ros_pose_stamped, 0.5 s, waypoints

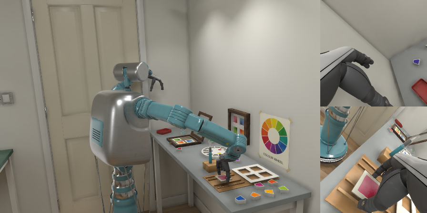R 253 -609 46, 0 0 -100, 30 95 0, 38, tips 16 9 125, 16 81 126, 6 44 68. L 550 380 373, 0 0 -100, -100 0 0, 96, tips 15 12 123, 21 -106 124, 4 -106 125. Base. Camera -629 -1401 622, 55 81 -18, 82 -57 -5
right_pose: {position: {x: 0.2531, y: -0.6093, z: 0.0456}, orientation: {x: 0.150, y: 0.989, z: -0.001, w: 0.000}}
right_gripper: {position: 0.0380}
right_thumb: {thumb_x: 0.0156, thumb_y: 0.0094, thumb_z: 0.1247}
right_index: {index_x: 0.0155, index_y: 0.0812, index_z: 0.1259}
right_middle: {middle_x: 0.0060, middle_y: 0.0436, middle_z: 0.0684}
left_pose: {position: {x: 0.5502, y: 0.3799, z: 0.3732}, orientation: {x: 0.707, y: -0.707, z: 0.001, w: 0.001}}
left_gripper: {position: 0.0960}
left_thumb: {thumb_x: 0.0152, thumb_y: 0.0120, thumb_z: 0.1231}
left_index: {index_x: 0.0212, index_y: -0.1057, index_z: 0.1242}
left_middle: {middle_x: 0.0041, middle_y: -0.1062, middle_z: 0.1253}
base: {forward: 0.0000, left: 0.0000, turn_left: 0.000}

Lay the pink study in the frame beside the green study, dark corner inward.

right_pose: {position: {x: 0.3956, y: -0.5009, z: 0.1270}, orientation: {x: 0.322, y: 0.947, z: 0.002, w: -0.001}}
right_gripper: {position: 0.0233}
right_thumb: {thumb_x: 0.0158, thumb_y: 0.0131, thumb_z: 0.1247}
right_index: {index_x: 0.0158, index_y: 0.0776, index_z: 0.1258}
right_middle: {middle_x: 0.0060, middle_y: 0.0436, middle_z: 0.0691}
left_pose: {position: {x: 0.5504, y: 0.3801, z: 0.3733}, orientation: {x: 0.707, y: -0.707, z: 0.001, w: 0.001}}
base: {forward: 0.0000, left: -0.0002, turn_left: 0.000}
